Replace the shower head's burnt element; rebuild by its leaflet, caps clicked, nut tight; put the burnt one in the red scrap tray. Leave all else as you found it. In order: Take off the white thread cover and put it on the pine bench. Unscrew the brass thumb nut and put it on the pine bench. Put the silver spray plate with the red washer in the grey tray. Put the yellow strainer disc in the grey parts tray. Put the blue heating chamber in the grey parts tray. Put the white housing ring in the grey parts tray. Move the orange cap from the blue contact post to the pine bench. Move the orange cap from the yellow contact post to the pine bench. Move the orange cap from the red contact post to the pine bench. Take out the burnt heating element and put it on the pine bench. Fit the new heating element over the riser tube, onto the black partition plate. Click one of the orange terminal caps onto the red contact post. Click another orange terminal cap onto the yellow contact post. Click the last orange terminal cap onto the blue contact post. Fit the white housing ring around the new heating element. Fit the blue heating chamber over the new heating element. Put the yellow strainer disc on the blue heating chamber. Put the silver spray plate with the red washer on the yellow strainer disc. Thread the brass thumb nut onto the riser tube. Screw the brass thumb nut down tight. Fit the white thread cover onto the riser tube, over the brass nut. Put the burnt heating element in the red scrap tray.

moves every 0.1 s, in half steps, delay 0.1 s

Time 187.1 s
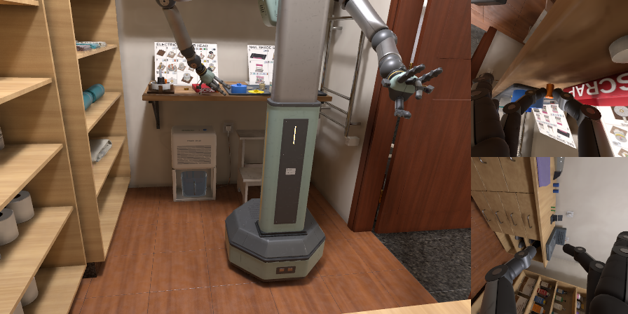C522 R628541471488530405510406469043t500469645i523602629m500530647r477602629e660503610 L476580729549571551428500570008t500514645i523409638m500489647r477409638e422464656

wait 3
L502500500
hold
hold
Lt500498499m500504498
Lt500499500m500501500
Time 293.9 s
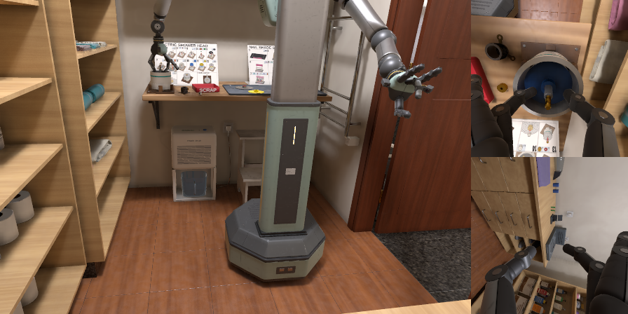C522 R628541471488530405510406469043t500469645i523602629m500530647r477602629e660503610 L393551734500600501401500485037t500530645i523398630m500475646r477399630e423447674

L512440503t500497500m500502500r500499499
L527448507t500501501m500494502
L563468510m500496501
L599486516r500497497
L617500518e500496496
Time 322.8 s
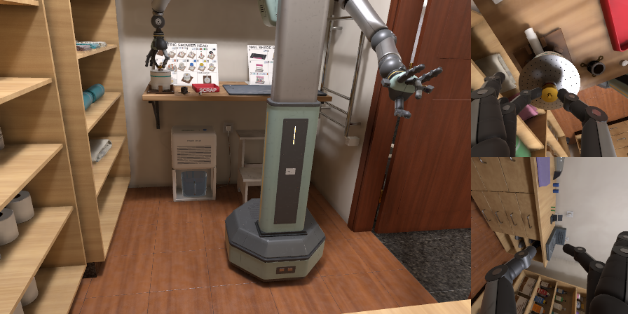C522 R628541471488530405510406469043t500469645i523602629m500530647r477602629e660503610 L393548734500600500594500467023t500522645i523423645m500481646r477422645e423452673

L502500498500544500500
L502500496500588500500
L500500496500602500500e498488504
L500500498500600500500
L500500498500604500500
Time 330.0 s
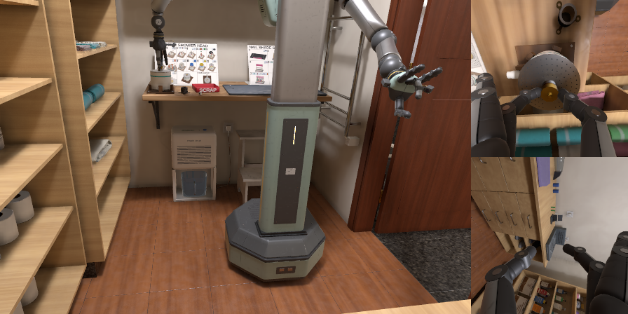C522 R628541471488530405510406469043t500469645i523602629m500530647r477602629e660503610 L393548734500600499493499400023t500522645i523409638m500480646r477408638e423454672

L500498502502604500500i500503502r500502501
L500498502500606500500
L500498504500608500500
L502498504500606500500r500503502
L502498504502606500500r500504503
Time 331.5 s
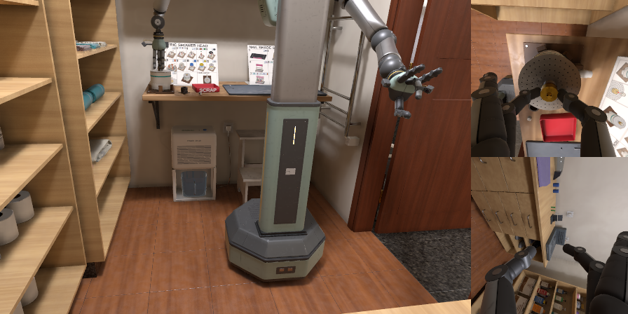C522 R628541471488530405510406469043t500469645i523602629m500530647r477602629e660503610 L393548734500600500497500600023t500521645i523413641m500480647r477413641e423447674

L504498502500606500500
L506498503500586500500t500495498m500509497r500499499
L504498502500544500500t500499500m500501500r500499500e504492502
L504498500500516500500t500501500m500499500
Lt500501500r500499499
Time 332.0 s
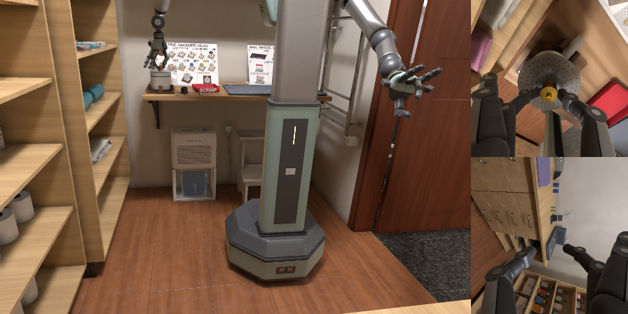C522 R628541471488530405510406469043t500469645i523602629m500530647r477602629e660503610 L393548734500600500569500572025t500521645i523413641m500479647r477414642e423445675

Lt500502500
Lt500502500m500501500
Lt500505500m500498499
L502498500t500504500m500497499
L502498500500488500500
L502498500500450500500i500498499r500498499
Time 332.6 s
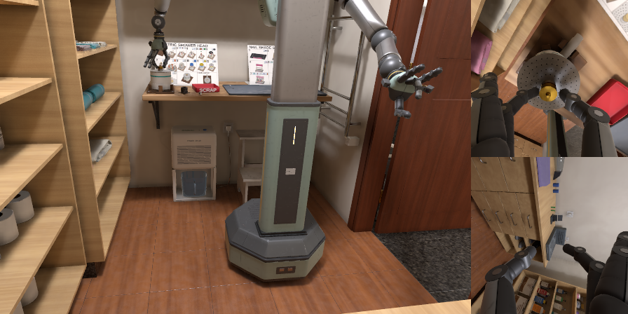C522 R628541471488530405510406469043t500469645i523602629m500530647r477602629e660503610 L394548734500600500570500571033t500526645i523413641m500475646r477413641e423445675

L502498500500412500500i500492494r500492494
L500498500500398500500m500500501r500488491
L500498500500396500500i500495496m500501500
L502498502500394500500t500501500i500489491r500491493
L502498502500394500500r500494495e498502502
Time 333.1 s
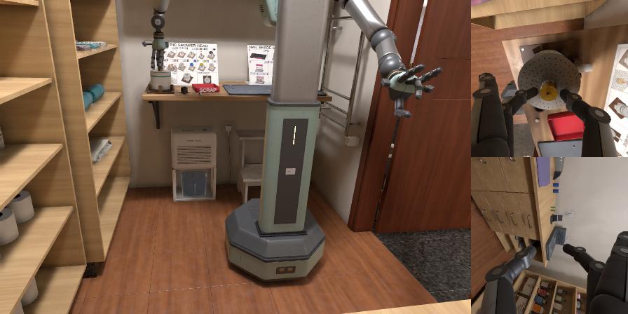C522 R628541471488530405510406469043t500469645i523602629m500530647r477602629e660503610 L393548734500600501493500600035t500526645i523409638m500474647r477403633e423447674

L502498500498394500500
L502498502500396500500i500493494
L502500500500394502500i500496496
L500498498498394502500i500496497
L500498500500394500500
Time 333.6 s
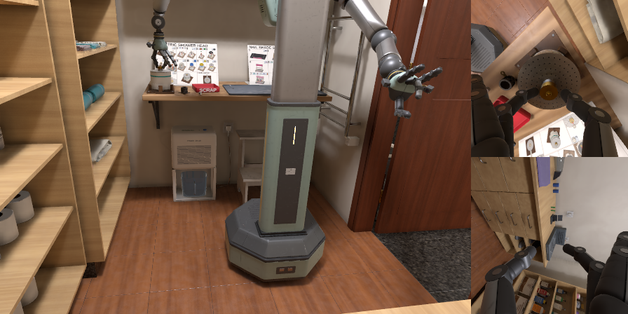C522 R628541471488530405510406469043t500469645i523602629m500530647r477602629e660503610 L393548735500600500411499546035t500527645i523399630m500475646r477398629e423449673

L502498500500396500500i500499499
L502498498500396500500
L502498498500394500500
L502498500500394500500i500498498
L502498500500394500500e500502502
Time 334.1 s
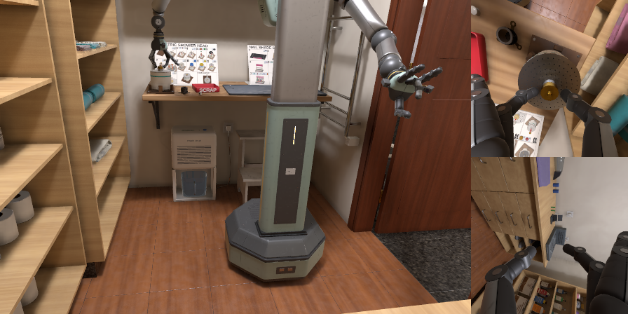C522 R628541471488530405510406469043t500469645i523602629m500530647r477602629e660503610 L393548734500600500414500449035t500527645i523399631m500475646r477398629e423452672

L502500498498394500500
L502498500500394500500
L502498500500394500500
L502498498500394500500
L504498500500394500500
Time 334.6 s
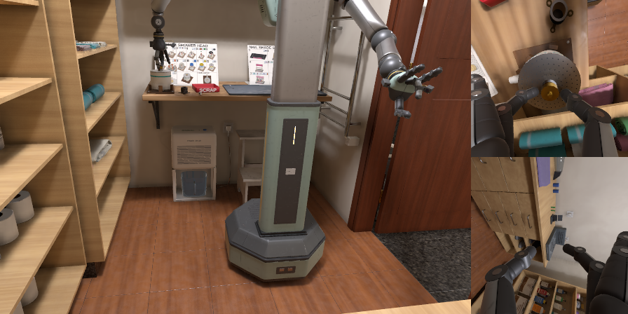C522 R628541471488530405510406469043t500469645i523602629m500530647r477602629e660503610 L393548734500600500497500400035t500527645i523399631m500475646r477398629e423454672

L504498500500394500500
L504498500500394500500e500504500
L502498500500394500500t500498500i500498498m500501500
L502500500500394500500t500495500m500504500
L502500500500404500500
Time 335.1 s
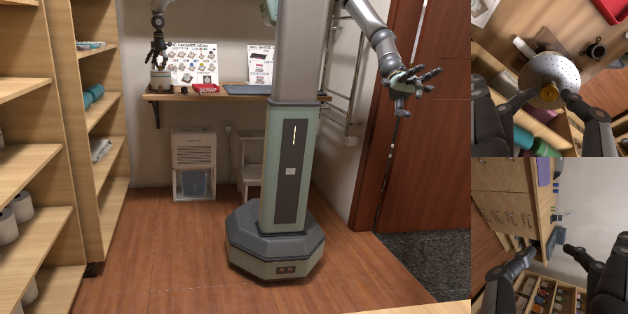C522 R628541471488530405510406469043t500469645i523602629m500530647r477602629e660502610 L393548734500600500584500446034t500527645i523399631m500475646r477398629e423455672

L504498500498440500500t500495500m500504500
L504498500500486500500t500495500m500504500
L502498500500544500500t500499500m500502500
L502498500500586500500t500496499i500499499m500508498r500502502e500488502
L502498500500604500500t500492497i500502502m500514495r500506505
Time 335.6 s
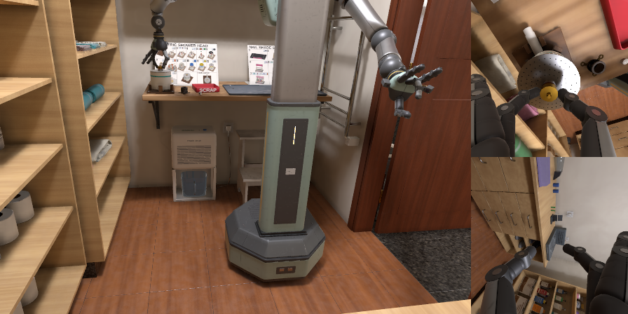C522 R628541471488530405510406469043t500469645i523602629m500530647r477602629e660502610 L393548734501600500590499457026t500522645i523400631m500478647r477398629e423456672

L500498500500608500500t500490496i500506504m500515494
L500498500500606500500t500489496i500507505m500516494r500506505
L502496500502606500500i500507505m500515495r500506505
L500498500502606500500i500507504r500507505
L500498500500608500500i500507504r500507505
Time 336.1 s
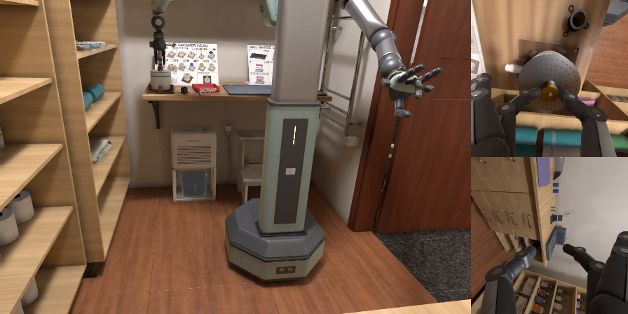C522 R628541471488530405510406469043t500469645i523602629m500530647r477602629e660503610 L393548734500600500512500401023t500521644i523408637m500481646r477405636e423454672

L500496502500608500500i500507504r500506504
L500498502500606500500i500507504r500506504e502486502
L500498502500606500500i500507504
L502496504500604500500i500507503
L502498504502606500500
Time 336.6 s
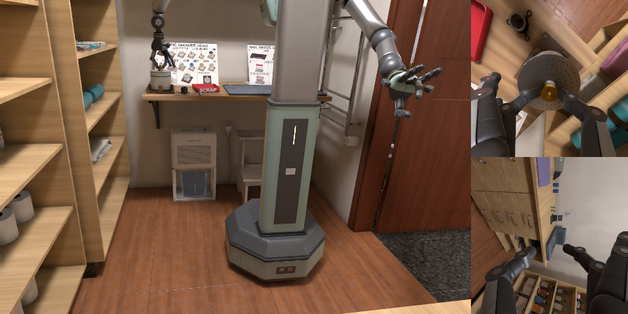C522 R629541471488530405510406469043t500469645i523602629m500530647r477602629e660502610 L393548734500600500422500438023t500521644i523418643m500480646r477414642e423452673

L502498504502606500500
L502496504500604500500
L502498504500606500500
L504498504502608500500
L504498504502608500500e500488500
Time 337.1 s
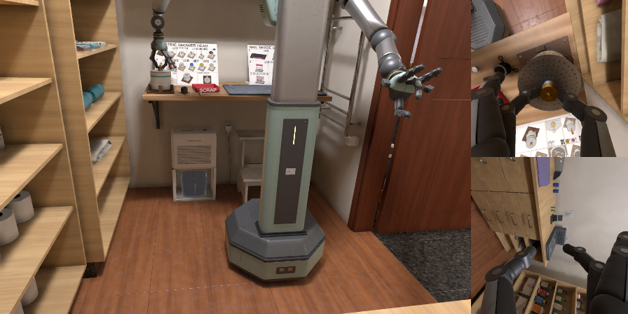C522 R628541471488530405510406469043t500469645i523602629m500530647r477602629e660502610 L393549734500600500406500534023t500520644i523422645m500480646r477415643e423451673

L504498504500606500500
L504496504500606500500
L504498504502606500500
L506498503502608500500
L506498503500606500500e504488504
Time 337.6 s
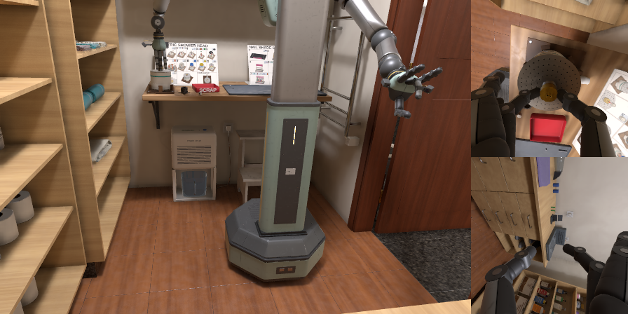C522 R628541471488530405510406469043t500469645i523602629m500530647r477602629e660503610 L393549734500600500478500598023t500520644i523422645m500480646r477415643e423448674

L504498502500608500500
L504496500500606500500
L504498500500598500500t500494498m500512496
L504498500502562500500t500498499m500503499
L504496500502524500500t500501500m500499500
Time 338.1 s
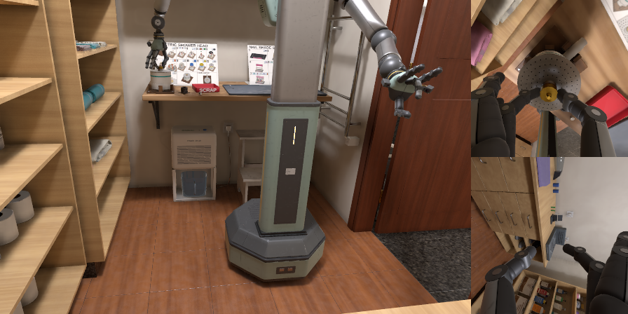C522 R628541471488530405510406469043t500469645i523602629m500530647r477602629e660503610 L393549734500600500567500575023t500520644i523422645m500479646r477415643e423446675

L504498500500506500500
L502498500t500501500
Lt500502500m500500499
Lt500505500i500498499m500498500r500499499
Lm500497500
L502498500500490500500t500503500
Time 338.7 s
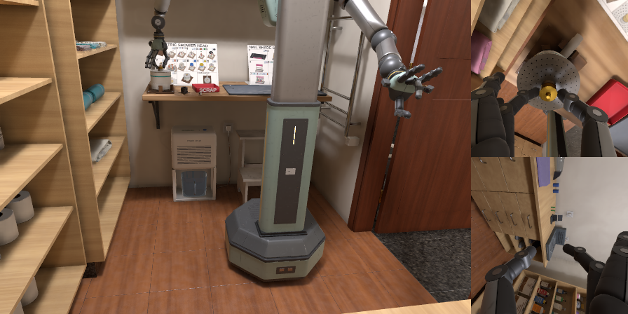C522 R628541471488530405510406469043t500469645i523602629m500530647r477602629e660503610 L394548734500600500571500571029t500523644i523422645m500476646r477415643e423445674

L502498500500450500500i500494497m500499500r500495497
L502498500500412500500t500501500i500488494r500489493e498500500
L502500500500396500500t500501500i500482490r500488492
L502498502500396500500i500485490r500491493
L500500500498396500500t500501500i500489492r500494495
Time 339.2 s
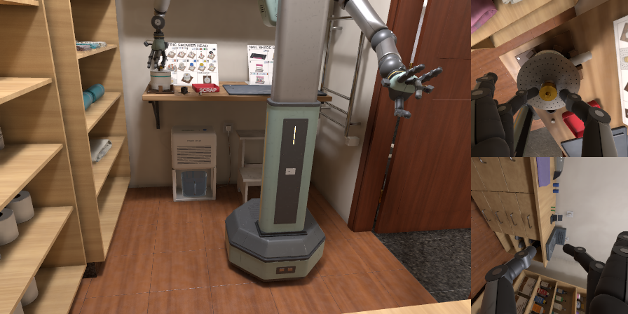C522 R628541471488530405510406469043t500469645i523602629m500530647r477602629e660503610 L394548735500600501522499598034t500526644i523410639m500475646r477406636e423446674

L502498500500394500500
L502498500500392502500i500497498r500493494
L500498500500394500500i500496496r500496497
L500500500500394500500r500496496
L502498500498394500500r500498498
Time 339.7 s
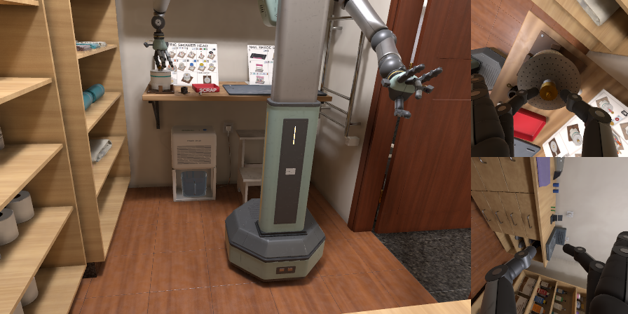C522 R628541471488530405510406469043t500469645i523602629m500530647r477602629e660503610 L393549734500600501429499570034t500526644i523400632m500475646r477399631e423449673

L502498500498394500500
L502498500500394500500
L502500500500394500500e500502500
L500498498500394500500
L502498500500394500500
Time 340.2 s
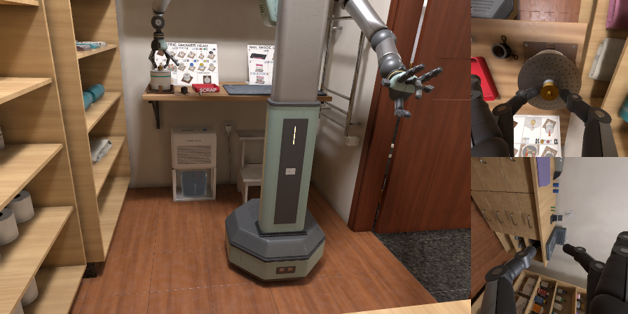C522 R628541471488530405510406469043t500469645i523602629m500530647r477602629e660503610 L393549734500600500405500467034t500527644i523397629m500475646r477398629e423451673

L502500498498394500500
L502498500498394500500
L502498500500394502500
L502498498500394502500
L504498498500394500500
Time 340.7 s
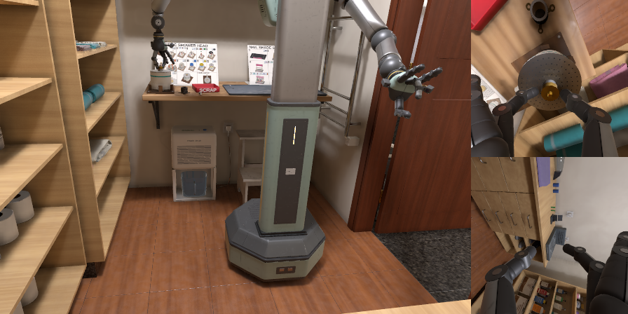C522 R628541471488530405510406469043t500469645i523602629m500530647r477602629e660503610 L393549734500600500468500405034t500527644i523397629m500475646r477398629e423454673

L504498500500392500500e500502502
L504500500500394500500
L504498500500394500500
L502498500500394500500t500499500m500502500
L502498500500394500500t500496500m500505500
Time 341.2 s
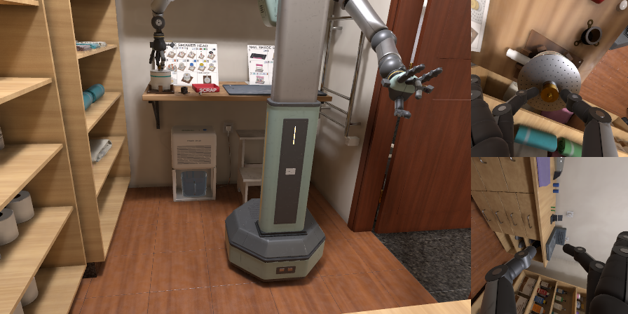C522 R628541471488530405510406469043t500469645i523602629m500530647r477602629e660503610 L393549734500600500564500423034t500527644i523397629m500475646r477398629e423455672

L502500500500404500500
L502498500500440500500m500505500
L502498500500486500500t500496500m500500501
L502498500500540500500i500500501m500506498
L502498500500584500500t500490497i500504503m500519493r500505504
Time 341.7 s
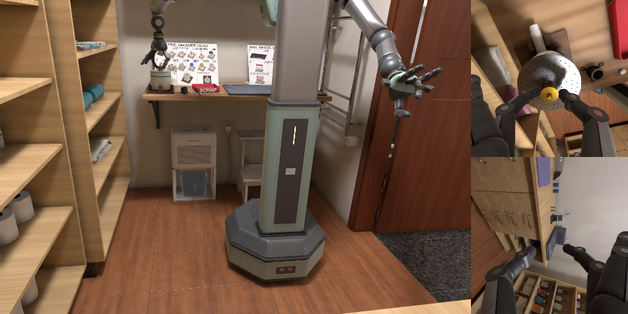C522 R628541471488530405510406469043t500469645i523602629m500530647r477602629e660503610 L393549734501600500597499477028t500523645i523397629m500478647r477398629e423457672

L502498500500602500500t500483493i500506505m500530486r500506505e500488504
L502498500500604500500t500481492i500509507m500530486r500506505
L502498500500602500500t500480492i500506505m500530486r500506505
L502498500502602500500i500504503r500506505
L502498500502604500500r500507505
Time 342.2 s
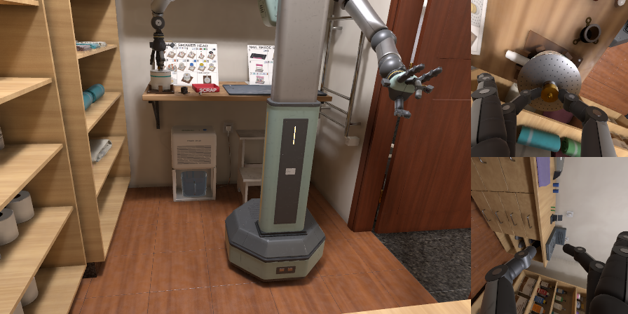C522 R628541471488530405510406469043t500469645i523602629m500530647r477602629e660503610 L393549734500600499543499410022t500521644i523409638m500482646r477404634e423455673

L500498500500602500500t500480492i500501501r500507504
L500498500500602500500
L500498502500604500500r500506503e502486504
L500498502500604500500r500507504
L500498502500602502500
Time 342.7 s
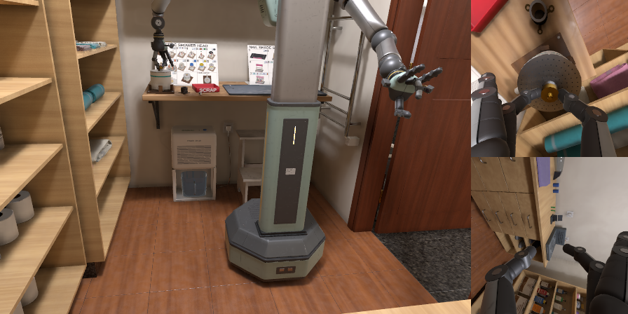C522 R628541471488530405510406469043t500469645i523602629m500530647r477602629e660503610 L393549734500600500448500414022t500521644i523411640m500482646r477413640e423453673

L500498502502604500500i500501500m500529486r500507503
L500498504502604500500
L500498504500602500500i500501501
L502498504500602500500i500505503r500501501
L502498504502602500500
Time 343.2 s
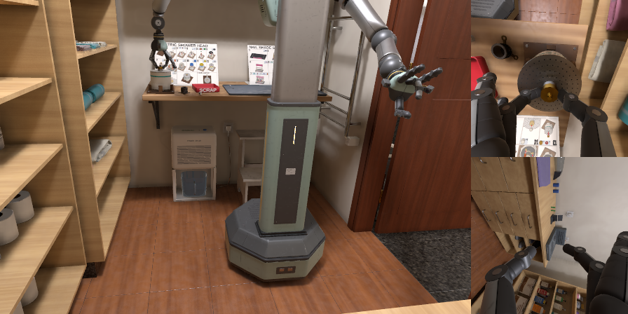C522 R628541471488530405510406469043t500469645i523602629m500530647r477602629e660503610 L393549734500600500400500495022t500521644i523412640m500481646r477422645e423451673

L502498504502602500500i500502501e500484502
L502498504502604500500i500501500
L504498504500604500500
L504496504500604502500i500502501
L504498504502604500500i500504502
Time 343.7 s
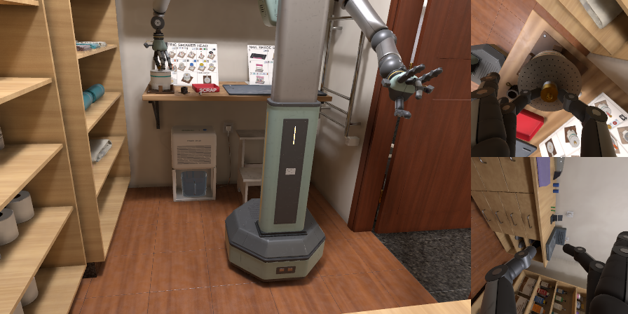C522 R628541471488530405510406469043t500469645i523602629m500530647r477602629e660503610 L393549734500600500440500580022t500521644i523416643m500481646r477422645e423448674

L504498504502602500500
L504496504502594500500
L505498505500556500500
L504498504500518500500
hold
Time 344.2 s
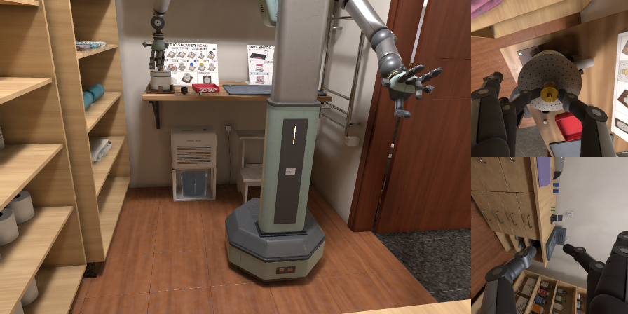C522 R628541471488530405510406469043t500469645i523602629m500530647r477602629e660503610 L393549734500600500518500598021t500520644i523420644m500481646r477422645e423447674

hold
L504498502500494500500t500487495i500501500m500522491
L504498504500486500500t500496499m500507498
Lt500501500i500499500m500500501
Li500499500m500500499
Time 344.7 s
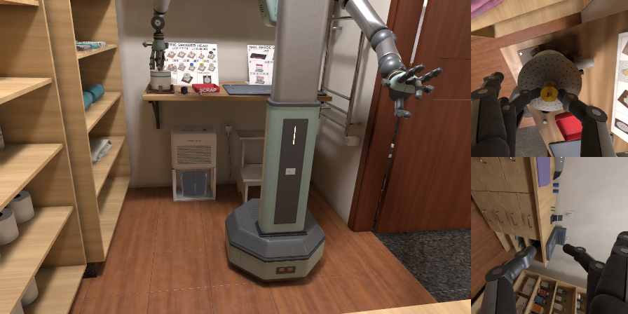C522 R628541471488530405510406469043t500469645i523602629m500530647r477602629e660503610 L393549734500600500515500599022t500520644i523421645m500480646r477422645e423447675

Lt500501500m500501500
Lt500502500m500501499
L502498500t500504500m500499499
Lt500506500i500492495m500496499r500491495
Li500488492m500495500r500486492
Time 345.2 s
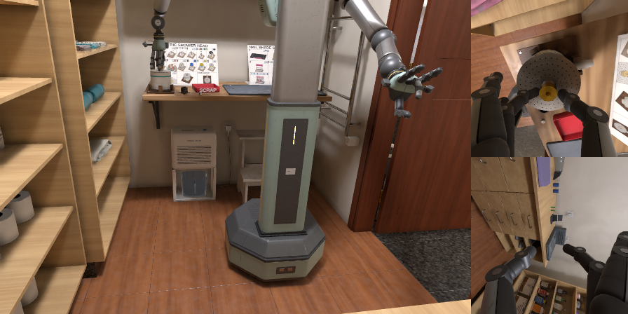C522 R628541471488530405510406469043t500469645i523602629m500530647r477602629e660503610 L393549734500600500514500599029t500523644i523419644m500477646r477422645e423447675

Lt500500501i500479485m500499501r500476484
Lt500497501m500503501
hold
Lt500495500m500506500
Lt500495500m500506500
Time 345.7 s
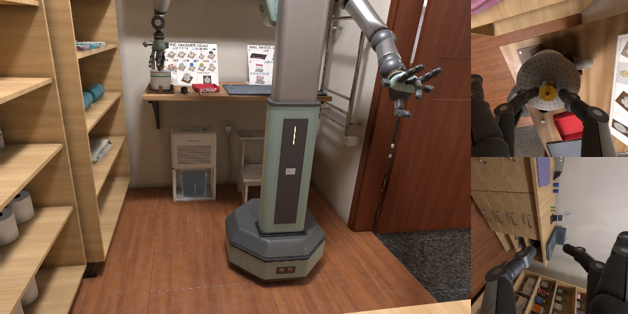C522 R628541471488530405510406469043t500469645i523602629m500530647r477602629e660503610 L394549734500600500514500599030t500524645i523399630m500476647r477398630e423447674

Lt500495500m500501500
Lt500495500m500500499
Lt500495498i500501501m500511496r500501501
Lt500488495i500503503m500524491r500504504
Lt500481491i500506505m500534484r500506505
Lt500481491i500506505m500533484r500507506
